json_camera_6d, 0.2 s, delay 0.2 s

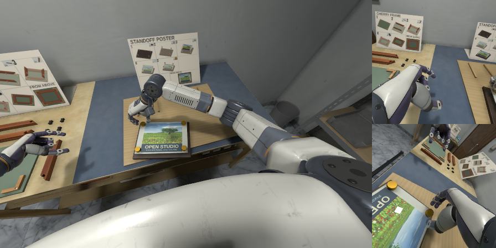R -216 -13 613, 0 56 83, -100 8 -5, 38, tips 15 21 125, 24 73 126, 6 74 126, -10 40 66, -21 39 59. L -475 73 478, 50 9 86, 63 65 -43, 37, tips 12 -10 124, 21 -88 126, 5 -36 72, -9 -34 63, -20 -35 59. Base. Head -15 56. Camera 585, 0 -56 -83
{"right": {"position": [-0.216, -0.013, 0.613], "rotation": [0.090, 0.824, -0.559, -0.996, 0.076, -0.048], "gripper": 0.038, "thumb": [0.015, 0.021, 0.125], "index": [0.024, 0.073, 0.126], "middle": [0.006, 0.074, 0.126], "ring": [-0.010, 0.040, 0.066], "little": [-0.021, 0.039, 0.059]}, "left": {"position": [-0.475, 0.073, 0.478], "rotation": [0.596, -0.756, -0.270, 0.626, 0.648, -0.434], "gripper": 0.037, "thumb": [0.012, -0.010, 0.124], "index": [0.021, -0.088, 0.126], "middle": [0.005, -0.036, 0.072], "ring": [-0.009, -0.034, 0.063], "little": [-0.020, -0.035, 0.059]}, "base": [0.000, 0.000, 0.000], "head": [-0.262, 0.979]}

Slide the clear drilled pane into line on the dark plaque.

{"right": {"position": [-0.220, -0.002, 0.626], "rotation": [0.088, 0.826, -0.557, -0.996, 0.072, -0.050], "gripper": 0.037, "thumb": [0.015, 0.021, 0.125], "index": [0.024, 0.073, 0.126], "middle": [0.006, 0.074, 0.126], "ring": [-0.010, 0.041, 0.066], "little": [-0.021, 0.039, 0.059]}, "left": {"position": [-0.481, 0.073, 0.476], "rotation": [0.596, -0.758, -0.265, 0.630, 0.646, -0.431], "gripper": 0.037, "thumb": [0.012, -0.010, 0.124], "index": [0.022, -0.088, 0.126], "middle": [0.005, -0.036, 0.072], "ring": [-0.009, -0.034, 0.064], "little": [-0.020, -0.035, 0.059]}, "base": [0.000, 0.000, 0.000], "head": [-0.263, 0.979]}
